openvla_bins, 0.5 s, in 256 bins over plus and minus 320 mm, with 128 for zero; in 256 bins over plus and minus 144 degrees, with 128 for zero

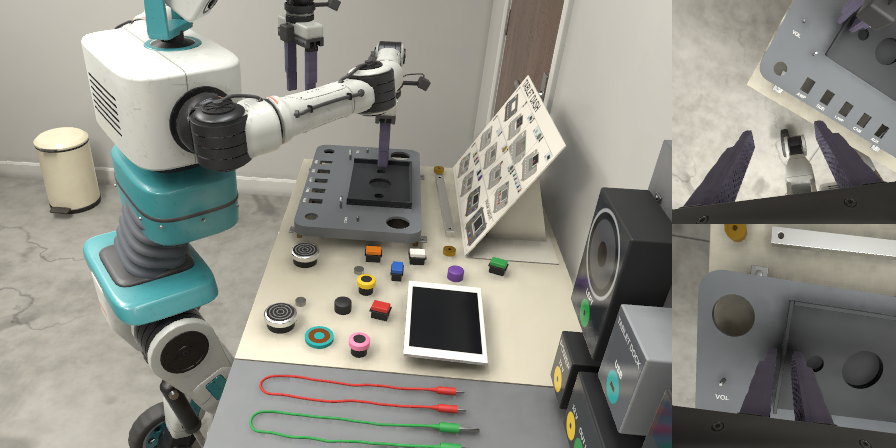R 117 -160 1521, -2 86 51, -10 51 -86, 18. L -84 -321 1469, -2 85 53, 55 45 -70, 75. Base. Camera 720, 2 -85 -52

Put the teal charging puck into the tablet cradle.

129 124 122 128 128 128 37 128 128 128 128 128 128 127 128 128 128
